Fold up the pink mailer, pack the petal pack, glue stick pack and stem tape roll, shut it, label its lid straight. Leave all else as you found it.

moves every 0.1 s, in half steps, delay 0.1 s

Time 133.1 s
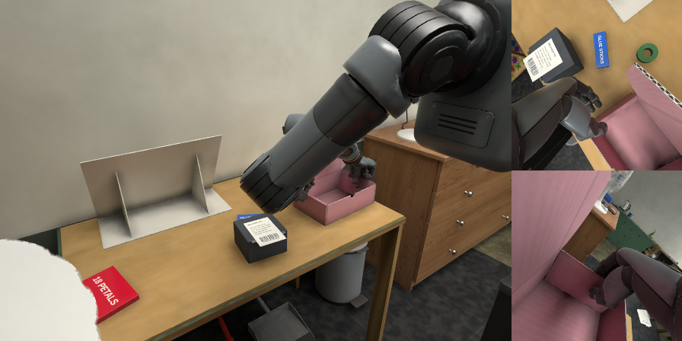C524 R587631507508599506584490554009t516533622i525558624m506559623r486543556e632535483 L536617472556574537562433541030t517477623i526430624m506430624r487460566e504563378

R502532499t504521493i499488496
R501530497
R501528497
hold
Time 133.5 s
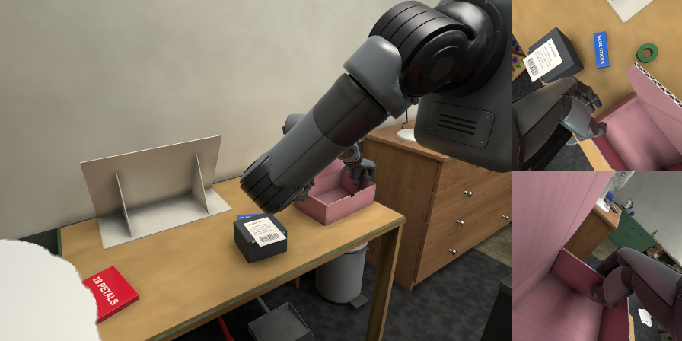C524 R587633507507600506583491555004t516539621i525558624m506558623r486543556e633535483 L536617472556574537562433541030t517477623i526430624m506430624r487460566e504563378

Rt503515494m500490496
hold
Rt503513495i499490496m500491496
R501526497t503510497i499491497m500493497
R501530497t502507498i499493498m500494498
R501532497t502506498m500495498
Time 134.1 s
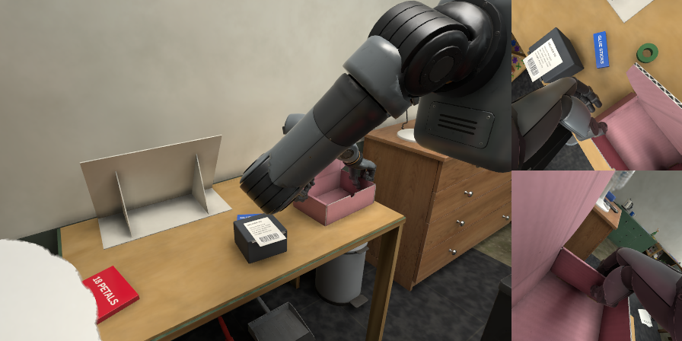C524 R587633507508600506583490555003t516538621i525558624m506558623r486543556e632536482 L536617472556574537562433541030t517477623i526430624m506430624r487460566e504563378

R501534497t502505499i500494498m500496499
R501536497502500496500t501505499i500495498
R498536497507500489500t501504499m500497499
R498536497511500487500i500496499
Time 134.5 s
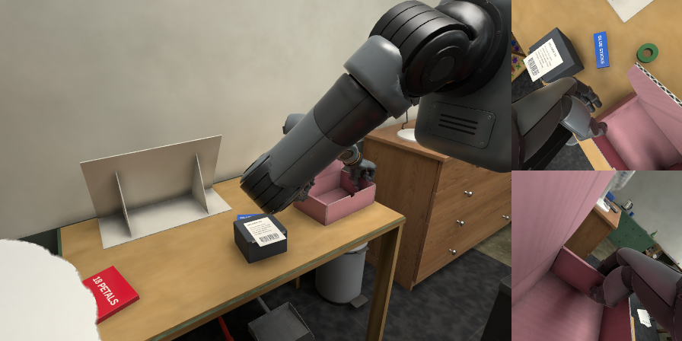C524 R588634507510599506583489555005t517536622i524557624m506558623r486543555e631536482 L536617472556574537562433541030t517477623i526430624m506430624r487460566e504563378

R498536497513500486500t501505499
R498536497513500486500
R499536498514500487500i500497499m500498500
R499536498514500487500
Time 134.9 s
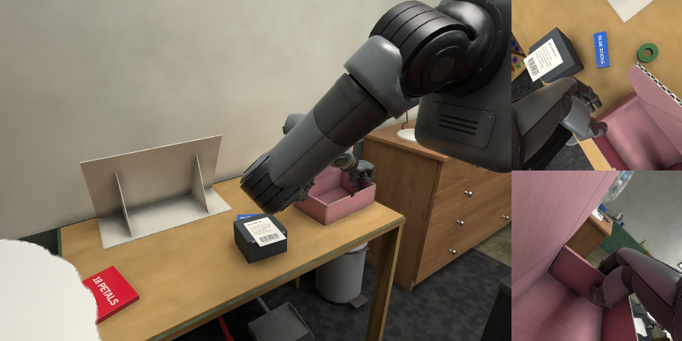C524 R588634507523597513580474554006t517534622i524556624m506557623r486544557e623539477 L536617472556574537562433541030t517477623i526430624m506430624r487460566e504563378

R499536498514500487500i500498499
hold
R500534500506502499500r500499499
hold
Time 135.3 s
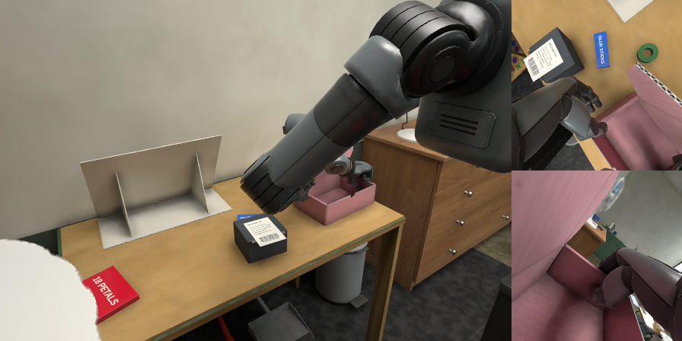C524 R588634507530594518578465553007t517534622i524557624m506557623r486545558e619541475 L536617472556574537562433541030t517477623i526430624m506430624r487460566e504563378

Rt501506498
hold
Lt500506502i501490501m500496501r500500502
Rt501506499 Lt499526501i503470497m500480500r500498516
Lt500543494i505455490m500464496r499474541
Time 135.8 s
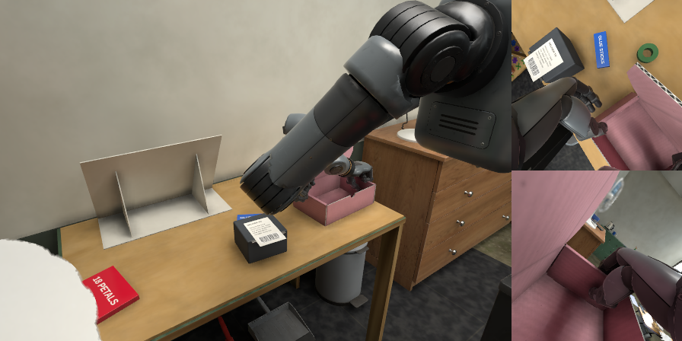C524 R588634507531594518578465552007t517534622i524557624m506557624r486545559e618541474 L536617472556574537562433541039t516481625i526424625m506427625r487460568e504563378

Lt501549483i504458486m500451487r495438544
Lt501535483i503470485m500459484r493414517
Li502484490m500476487
hold
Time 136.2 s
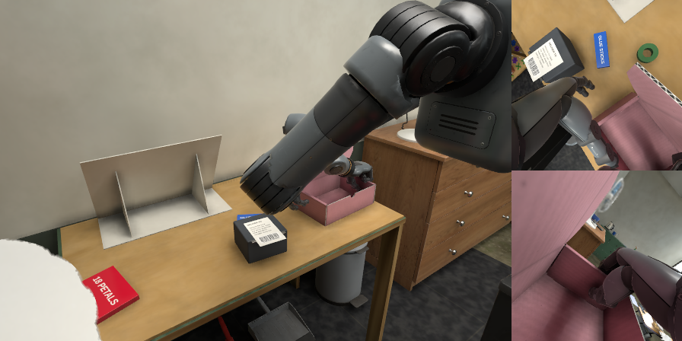C524 R588634507531594518578465552007t517534622i524557624m506557624r486545559e618541474 L536617472556574537562433541096t518522617i531374610m506374612r481386613e504563378

Li500498498r499491495
Lt499506494
R503532501t501504499m500499499r500499499 L492494502t498500500i499505504m500504503r500503503
R503524501t500501500i500499500m500499500r500499500 L461464485498500504500t498493505i499510509m500509508r501510508
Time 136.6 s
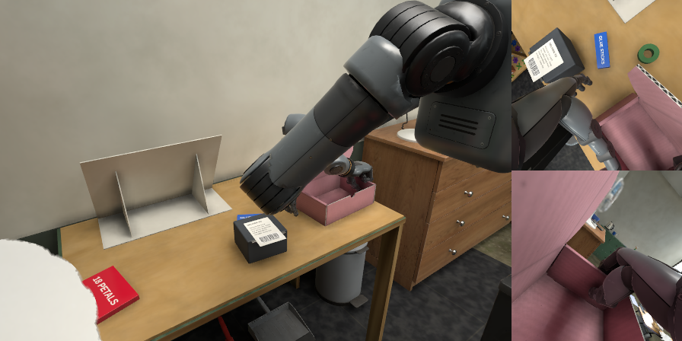C524 R588634507531594518578465552007t517534622i524557624m506557624r486545559e618541474 L535617472556574537562433541096t518533610i532370607m506369608r479369604e504563378

R503514501t500499500i500501500m500501500r500500501 L426442464494500506500t499492506i499512510m500512510r501513510
R503504501t500498500i500502500m500501500r500500501 L406444450492498507500i499509507m500512509r501512508
R503492501503500505500t500498500i500502500m500502500r500500501 L401458445490496511500i499507504m500506504r501505504
R504472502490500519500t500498500i500503500m500503500r500500499 L397470442486496513500t500499501m500504502r500503502e463454457
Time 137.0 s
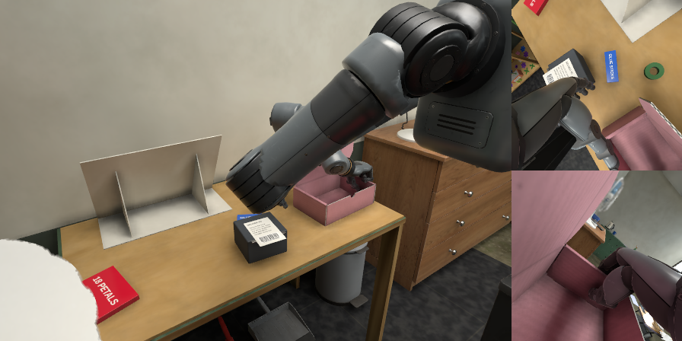C524 R588634507530594518578465552010t517532622i525558624m506558624r486545559e619540475 L522608465553577535564437544096t517527615i530382617m506381618r481382614e497558370

R506454503477502536500t500495500i501507500m500508500r500499501 L396476440486496513500
R509446504471502542500t500495501i501507501r500497504 L395484439486496515500t500497501i500505502m500503501
R509448499472500539500i501506501m500506501r500497505 L394492437486496515500t500502498i500500501m500500501
R504462491483500526500r500497505 L392498438486496515500t500497500i500499500
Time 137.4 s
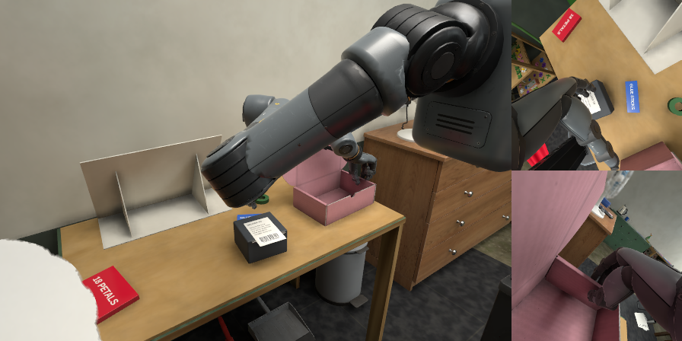C524 R588624507505600503584494555023t516527623i525566624m506566624r487543562e640528487 L496602451542586528569449552096t517524617i530388619m506386620r481385616e489547359

R502476483492500514500 L392500438486496515500t500497501i500501500m500501500
R501486478493500508500i500501500r500499502 L392500438486494515500i500500499m500500499e486462471
R505486481493500508500 L391500436487494517500e485458474
R507488480493500508500r500500501 L395500439487496517500
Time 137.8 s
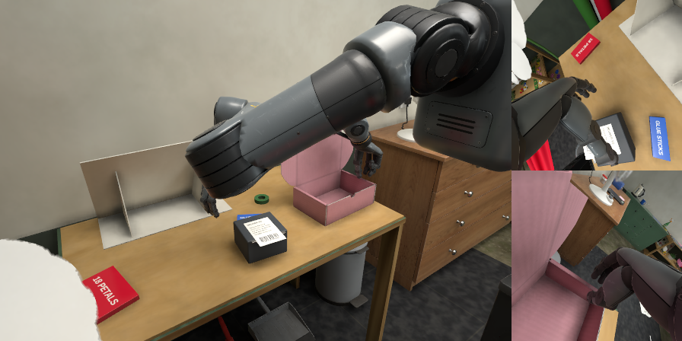C524 R589619503494600496583508555026t516526624i525568625m506568625r487541566e647524488 L472602438531593521572463559096t517522617i530387619m506386620r481385616e486538352

R507486480492500510500 L395500439485496518500i500499500
R507486480493502511500 L395498439487494517500
R505486481493502511500 L395500439487494517500
R504486479492500510500 L392506438487494517500
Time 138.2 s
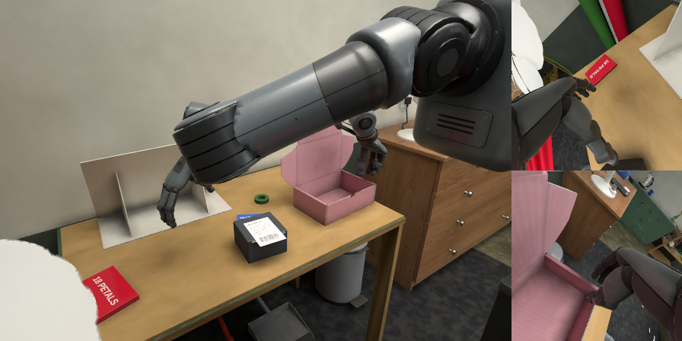C524 R590616499487599492583516554026t516526624i525568625m506568625r487541566e652523489 L451602426521597513573476564096t517521617i530386619m506385620r481385616e485534349

R504486479492500510500 L392512438487496517500e496486500
R505486481494500510500 L395520439489496518500e497496506
R507486480494500510500 L399530441489496518500e499508514
R506488478493500511500 L408546445490496515500e502520524
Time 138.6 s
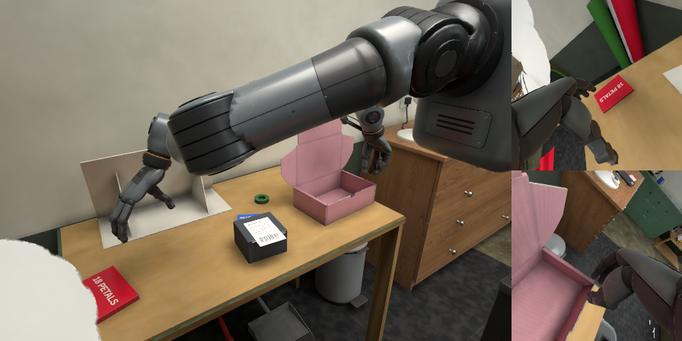C524 R590612494478597487581526553026t516526624i525568625m506568625r487541566e660520488 L425606411507600504573492568096t517521617i530386619m506385620r481385616e484532350

R504488479492500510500 L413558451493496511500
R503486482493500508500 L423580455495498507500
R503488482 L435590464497500506500
R503492489 L466560481499500505500
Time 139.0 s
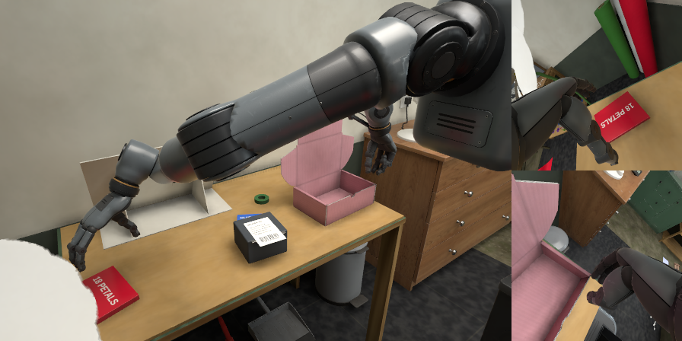C524 R591610490472594482579533552026t516526624i525568625m506568625r487541566e664519488 L408617401501600499571500570096t517521617i530386619m506385620r481385616e485538357

R501498497498500501500 L491522496
hold
L504500502
hold
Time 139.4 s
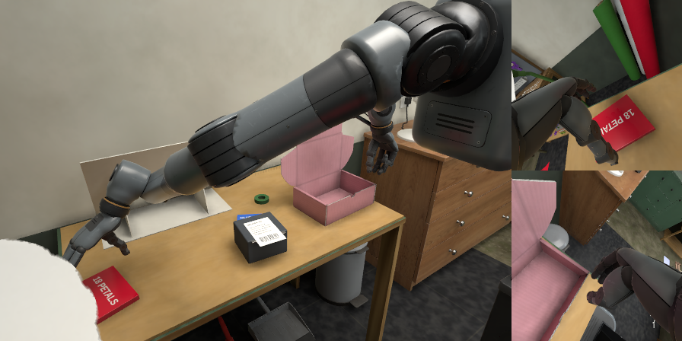C524 R591609489471594481579534551026t516526624i525568625m506568625r487541566e665518488 L403625399499600498571502570096t517521617i530386619m506385620r481385616e487542363

R500500500
L499502498
L501502497
hold
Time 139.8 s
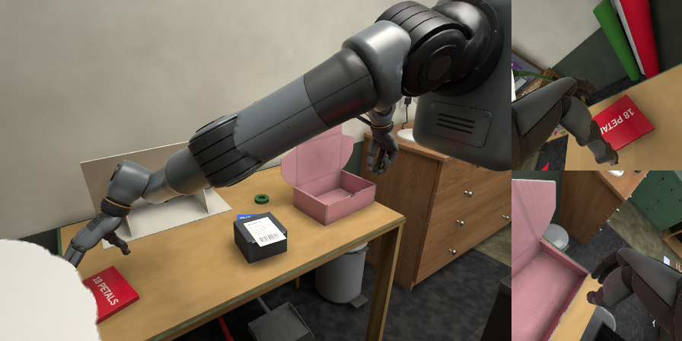C524 R591609489471594481579534551026t516526624i525568625m506568625r487541566e665518488 L403625399499600498571502570096t517521617i530386619m506385620r481385616e487542363

L502500499
hold
hold
Le495490499
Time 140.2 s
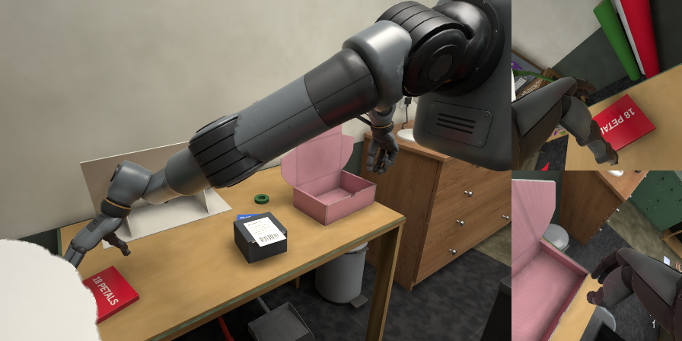C524 R591609489471594481579534551026t516526624i525568625m506568625r487541566e665518488 L403625398499600498571502570096t517521617i530386619m506385620r481385616e487542362

Le487476501
L498498501e485470506
Le486466508
Le485464511
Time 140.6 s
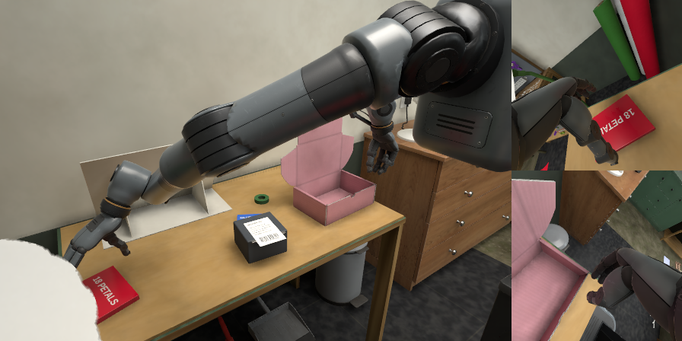C524 R591609489471594481579534551026t516526624i525568625m506568625r487541566e665519488 L403625399499600498571502570096t517521617i530386619m506385620r481385616e485538363

L500498500e487466510
Le487468514
Le490470515
Le491470517
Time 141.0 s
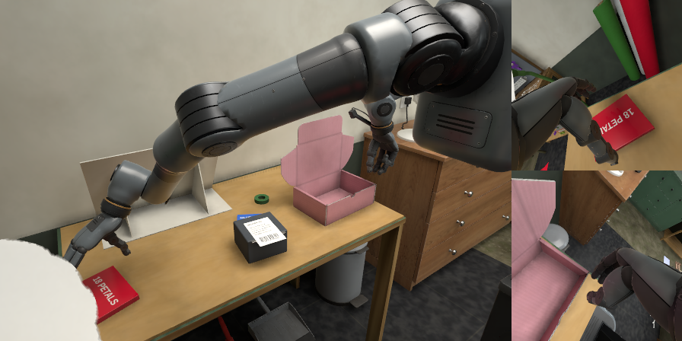C524 R591609489471594481579534551026t516526624i525568625m506568625r487541566e665519488 L403625398499600498571502570096t517521617i530386619m506385620r481385616e482531365

Le492472518
Le493472520
Le496474521
Le497476523
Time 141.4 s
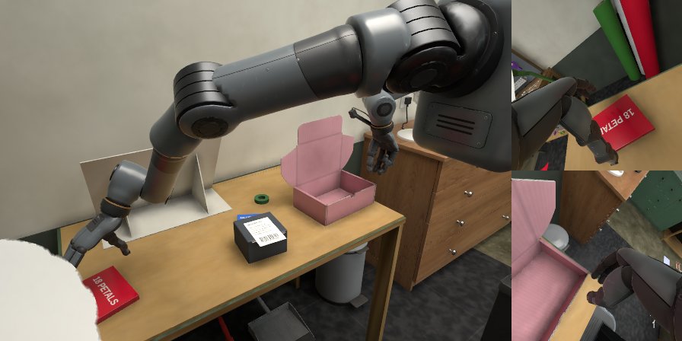C524 R591609489471594481579534551026t516526624i525568625m506568625r487541566e665519488 L403625398499600498571502570096t517521617i530386619m506385620r481385616e480525369

L501500502e498478524
Le498488517
hold
hold
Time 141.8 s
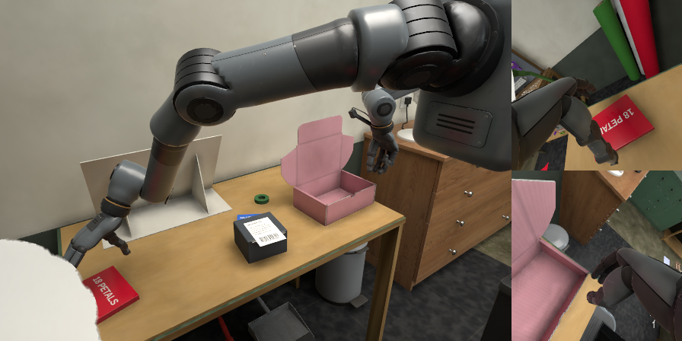C524 R591609489471594481579534551026t516526624i525568625m506568625r487541566e665519488 L403625399499600498571502570096t517521617i530386619m506385620r481385616e479521374

hold
L496536505501500502500
L494570510
L500574507500498500500
L501556502
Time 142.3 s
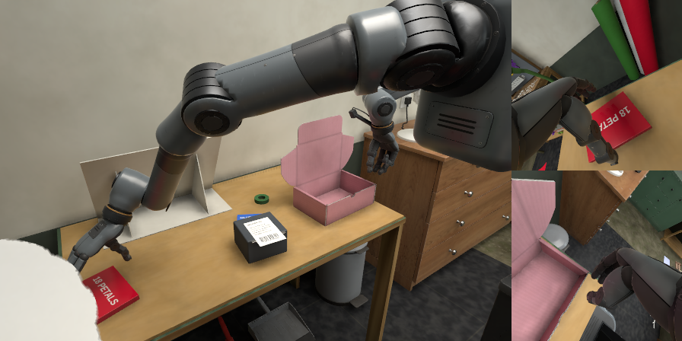C524 R591609489471594481579534551026t516526624i525568625m506568625r487541566e665519488 L402632399499600499571502570096t517521617i530386619m506385620r481385616e482529378

L503538498
L503524498
L501510497
hold
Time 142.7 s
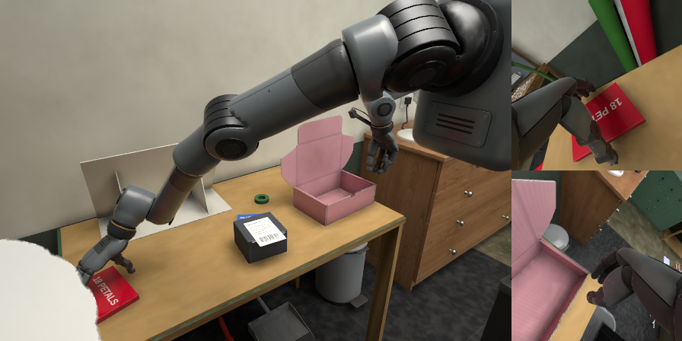C524 R591609489471594481579534551026t516526624i525568625m506568625r487541566e665519488 L403641399499600499570502571096t517521617i530386619m506385620r481385616e487540383

hold
hold
hold
L500496500
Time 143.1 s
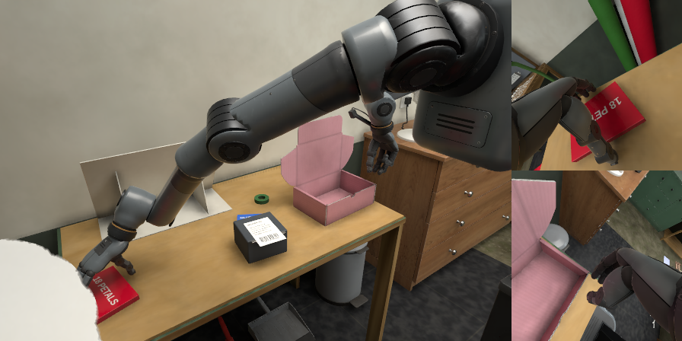C524 R591609489471594481579534551026t516526624i525568625m506568625r487541566e665519488 L403642399499600499570502571096t517521617i530386619m506385620r481385616e488541384

L499496498
hold
hold
Lt500497501i500502501m500501501r500502501
Lt500492504i499507504m500506504r501507504
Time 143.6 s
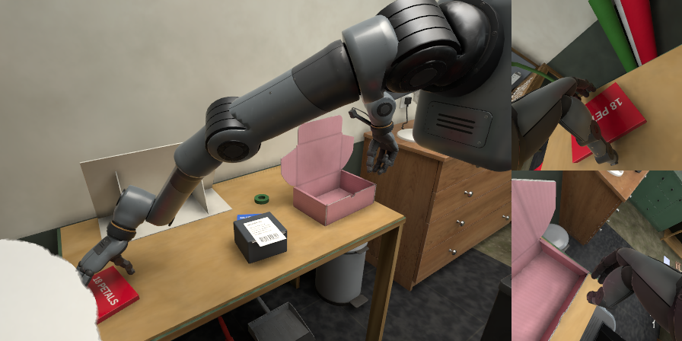C524 R591609489471594481579534551026t516526624i525568625m506568625r487541566e665519488 L402641399498600499570502571096t517521617i530386619m506385620r481385616e488541383

Lt500488506i499511506m500511505r501512505
Li499511505m500512504r501511503
Lt500497501i499510502m500511501r501510501
Lt500498501i500504501m500505500
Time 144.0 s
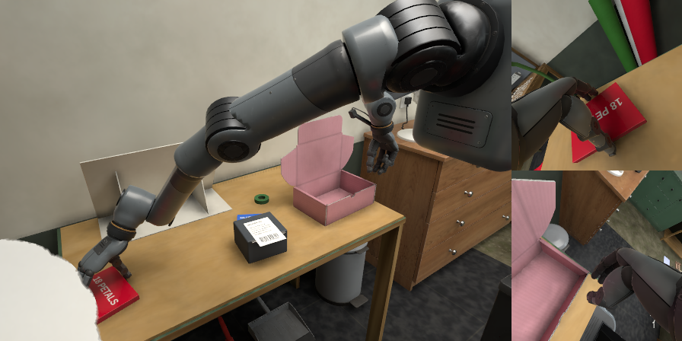C524 R591609489471594481579534551026t516526624i525568625m506568625r487541566e665519488 L402641399498600499570502571096t517511623i529398625m506398625r483399621e488541383

Lt500499500m500499500r500504500
Lt500493502i500502501
Li500502501
Lt500490503i499507501m500506500r500505500
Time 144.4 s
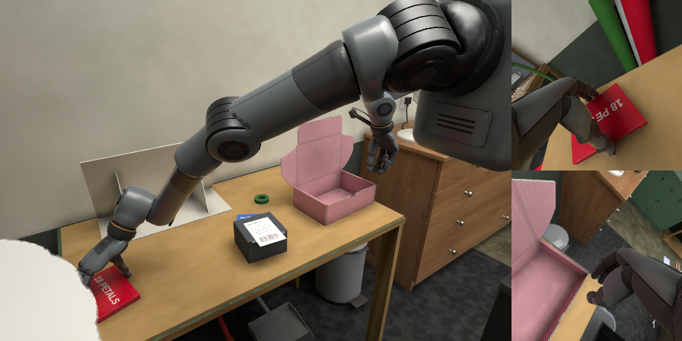C524 R591609489471594481579534551026t516526624i525568625m506568625r487541566e665519488 L403641399498600499570502571096t517510623i529399625m506397625r483402621e488541383

Lt500492502
Lm500505500
Lm500502500
L502500499t501492502r500502500
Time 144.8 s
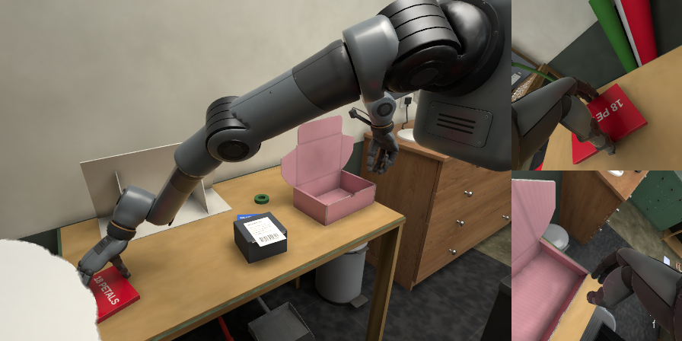C524 R591609489471594481579534551026t516526624i525568625m506568625r487541566e665519488 L402641399498600499570502571092t517509623i528401625m506400624r483407621e488541383

L503490501
L503476501t500492502i500506501m500504501
L500450500502500499500i500503500r500495500e468432472
L500428500t499496501i500502500e466414466
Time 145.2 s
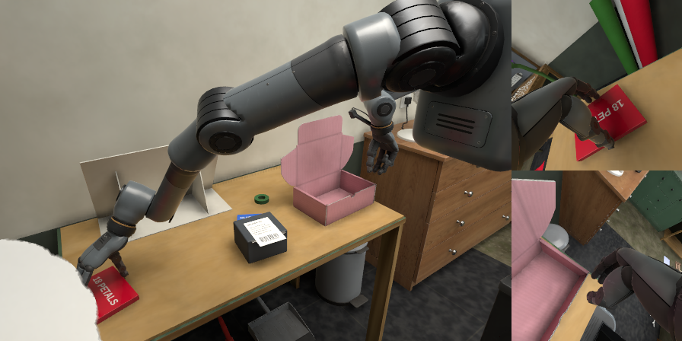C524 R591609489471594481579534551026t516526624i525568625m506568625r487541566e665519488 L403636400498600499570502571080t517501625i528407626m506403625r483407621e483532379

L502442499t500505499i500496499m500499500r500495500
Lt500504498
L501498502
Lt500501499
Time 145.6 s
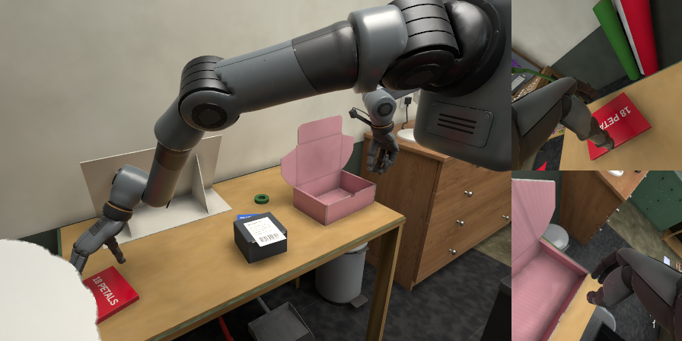C524 R591609489471594481579534551026t516526624i525568625m506568625r487541566e665519488 L403628399498600499570502571084t517504624i528403625m506403625r483403621e480524376

Li500499500
hold
Lt500502500i500497500m500497499r500497500
L500502500t500507499i501494500m500491500r499492500
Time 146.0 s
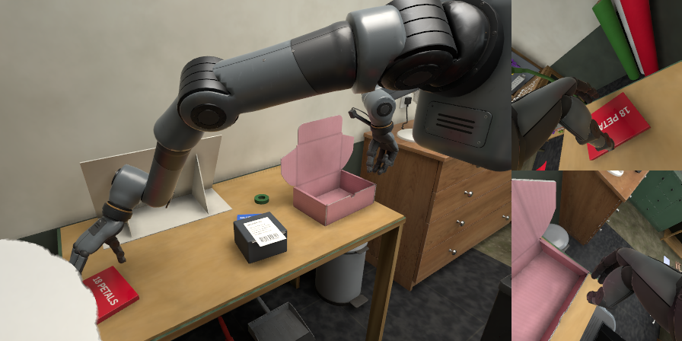C524 R591609489471594481579534551026t516526624i525568625m506568625r487541566e665519488 L403628400499600499570501571086t517505623i528402625m506402625r483402621e480524376

L498506501t500512496i501488496m500486497r499487498
L498510501t500514494i501487494m500486495r499486495
L500512500t500509495r499491496
L500516500m500496498
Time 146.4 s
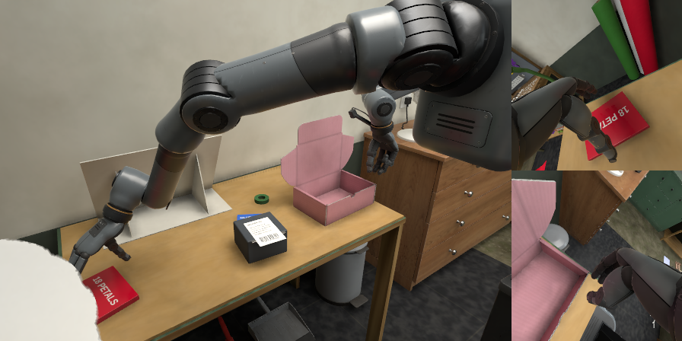C524 R591609489471594481579534551026t516526624i525568625m506568625r487541566e665519488 L403630400499600499570501571096t516519619i530389620m506387621r481387618e481525377

L502518499
L502520499
L500522500
L500526500
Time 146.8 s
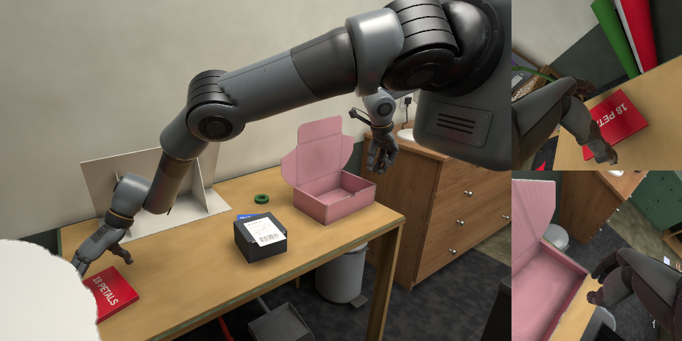C524 R591609489471594481579534551026t516526624i525568625m506568625r487541566e665519488 L403634400499600499570501571096t516521617i530386619m506385620r481385617e482529378

L500526500
L500526500
L500528500
L500526500
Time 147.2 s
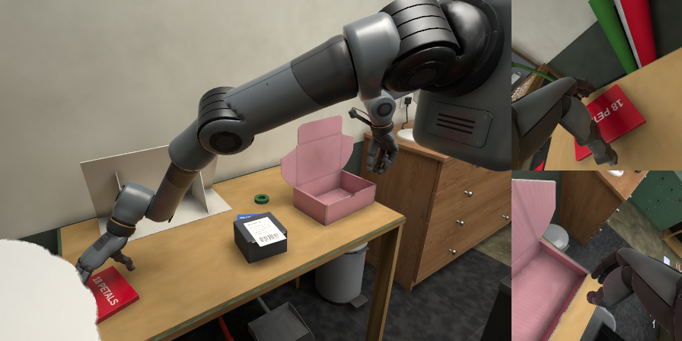C524 R591609489471594481579534551026t516526624i525568625m506568625r487541566e665519488 L403640400499600499570501571096t516521617i530386619m506385620r481385617e485536382

L500520500498500501500
L500510500
hold
hold
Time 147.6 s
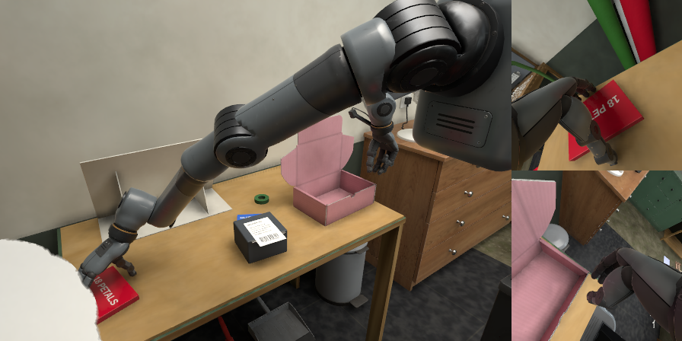C524 R591609489471594481579534551026t516526624i525568625m506568625r487541566e665519488 L403643400499600499570502571096t516521617i530386619m506385620r481385617e491545386

hold
Lt501495503i499505503m500506503r501506503
L500500500t500489506i499510506m500511505r501511504
Lt500489506i499511506m500512504r501512504
Lt500489504i499512504m500511502r501509502
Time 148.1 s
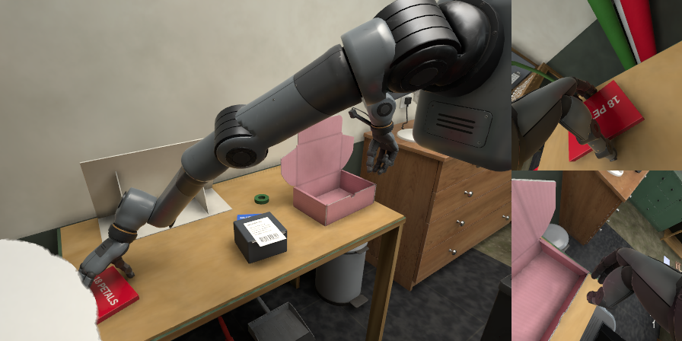C524 R591609489471594481579534551026t516526624i525568625m506568625r487541566e665519488 L403643400498600499570502571096t517514621i529392623m506393624r482393620e491545386

Lt500498500i500501500m500499500r500503501
Lt500492502i500501500m500497500
Lt501484504i500503500m500500501r500501500
Lt501481505i500505502m500503501r500502500
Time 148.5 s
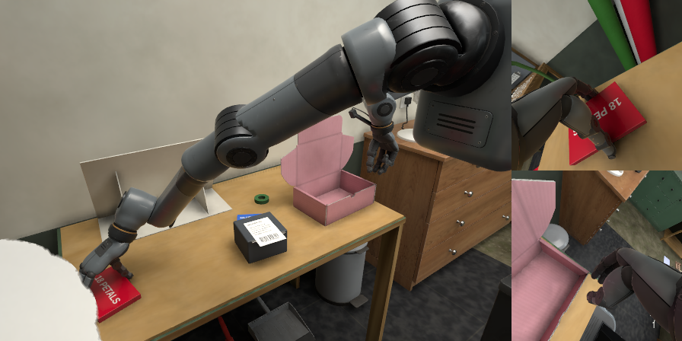C524 R591609489471594481579534551026t516526624i525568625m506568625r487541566e665519488 L403643400498600499570502571096t516513621i529397624m506395625r482398621e491545386

hold
Lr500504501
Lt501485504m500502500
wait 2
L499488498
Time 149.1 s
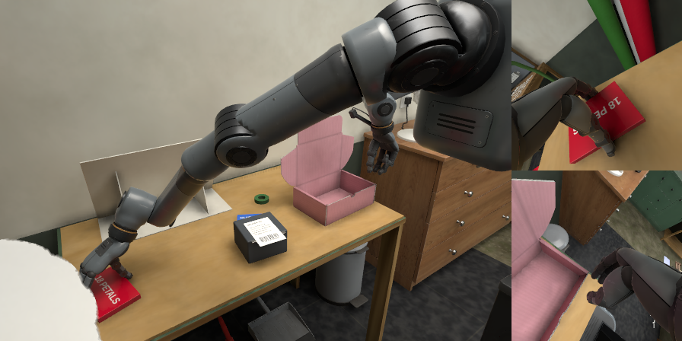C524 R591609489471594481579534551026t516526624i525568625m506568625r487541566e665519488 L403643400499600499570501571096t516510622i529396624m506396625r482397621e491545386

L499468498r500504501
L496434498500498500500i500507502
L501416497r500502500
L502438499t500492502i500506502m500505500
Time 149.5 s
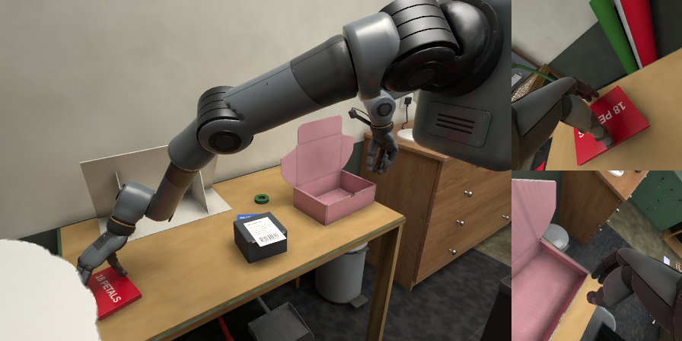C524 R591609489471594481579534551026t516526624i525568625m506568625r487541566e665519488 L403636400499600499570502571082t517498625i528401626m506398625r483400622e484533380

Lt499511498i500498499m500500499
Lt499511498i500498499r500501500
Lt500506499i500497499m500499500
Lt500503499i500495498m500503500
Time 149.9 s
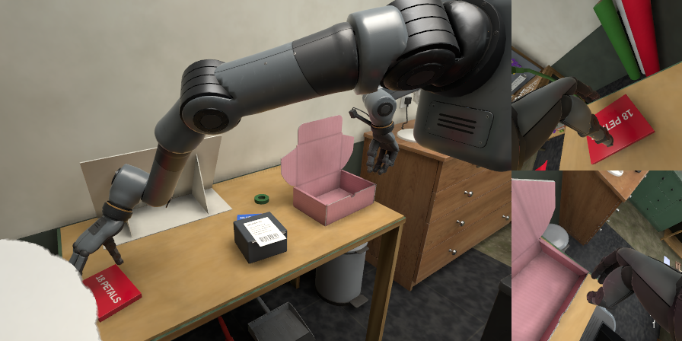C524 R591609489471594481579534551026t516526624i525568625m506568625r487541566e665519488 L403628400499600499570502572084t517503625i528405627m506399625r483401621e481525376

Lt501500500m500501500
Lt500493501i500498499m500502500
Lt500488502i500501500m500503500
L506502506498500501500t500495501i501497499m500499500r500497499
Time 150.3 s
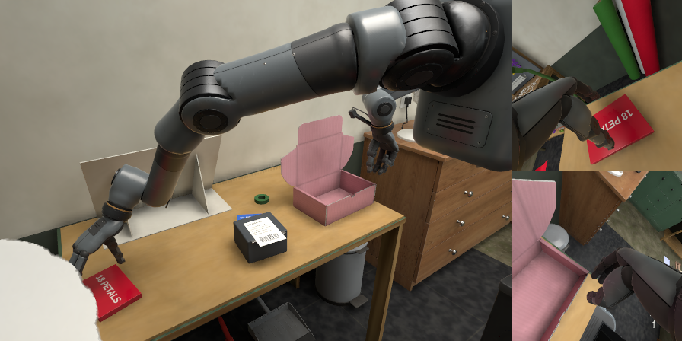C524 R591609489471594481579534551026t516526624i525568625m506568625r487541566e665519488 L403628399499600499570502572082t517502625i528406627m506401625r483402621e481525376

L509506511498502504500t500512497i502487496m500491498r499491498
L508510509t500523493i502479493m500486497r499487497
L504514502t500520493m500488497r499489497
L499516498t500512495
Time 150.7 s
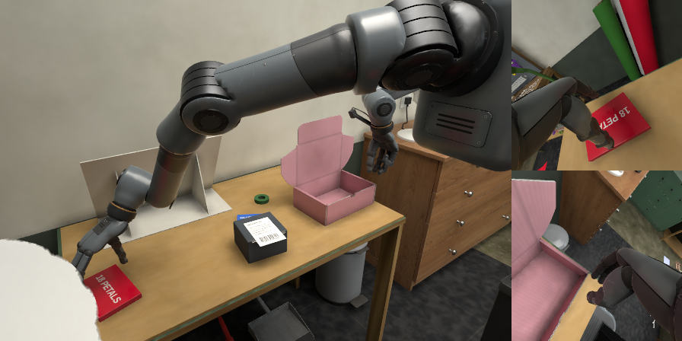C524 R591609489471594481579534551026t516526624i525568625m506568625r487541566e665519488 L404630401497600498570504571094t517507623i528399625m506394623r482393620e481526376

L500520500
L500524500
L502526499
L500530500
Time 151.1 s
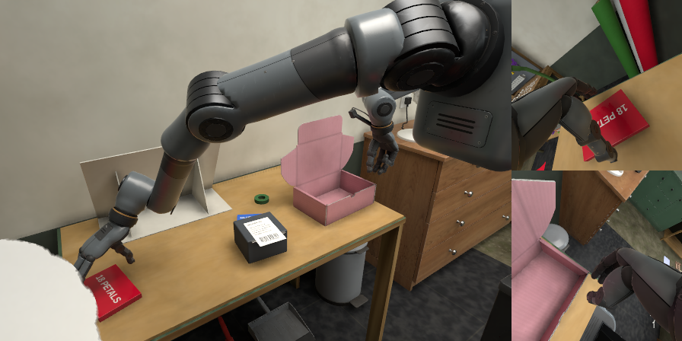C524 R591609489471594481579534551026t516526624i525568625m506568625r487541566e665519488 L404635401497600498570503571096t517519618i529392623m506387621r481387618e483532379

L500534500
L502534499
L500530500
L500518500
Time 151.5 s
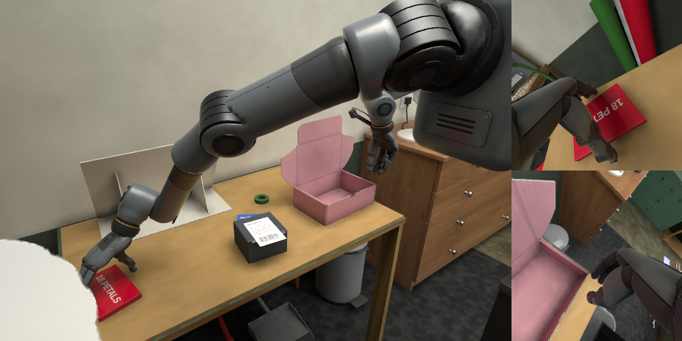C524 R591609489471594481579534551026t516526624i525568625m506568625r487541566e665519488 L404641401497600498570503571096t517519618i529392623m506387621r481387618e486539382

hold
L500500500i500496497
hold
Li500496498
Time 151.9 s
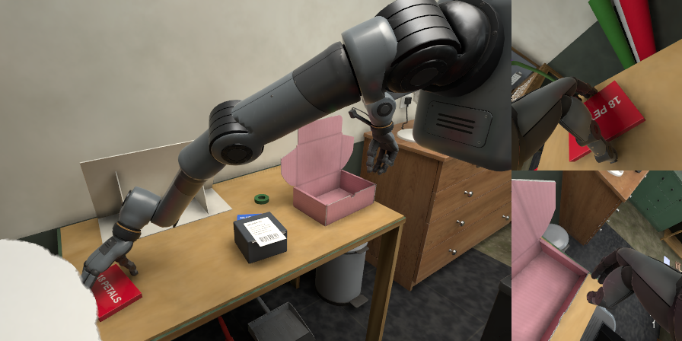C524 R591609489471594481579534551026t516526624i525568625m506568625r487541566e665519488 L404643401497600498570503571096t517519618i529392622m506387621r481387618e489543384

Lt500499501i500502501m500502501r500502501
Lt500493504i499507502m500508503r501507503
Lt500489505m500512503r501511503
Lt500488504i500503501m500511502r501511502
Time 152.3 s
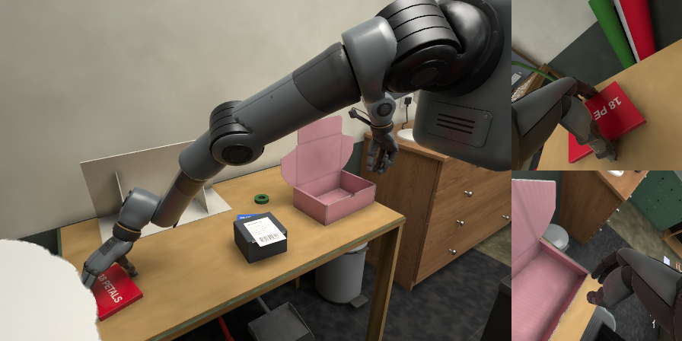C524 R591609489471594481579534551026t516526624i525568625m506568625r487541566e665519488 L404643401497600498570504571096t517516621i529396624m506392623r482392620e489543385

Lt500499500i500502500
Lt500498500i500505501m500501500r500501501
Lt500491503i499508502m500502501r500502501
Lt500482505i499509502m500503501
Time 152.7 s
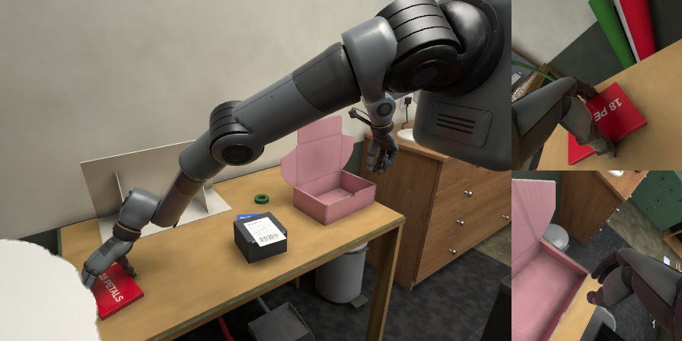C524 R591609489471594481579534551026t516526624i525568625m506568625r487541566e665519488 L404643401497600498570503571096t517513622i529399625m506398625r482398621e489543385

Lt500480505i499510502m500504501
Lt500481504m500504500
hold
hold
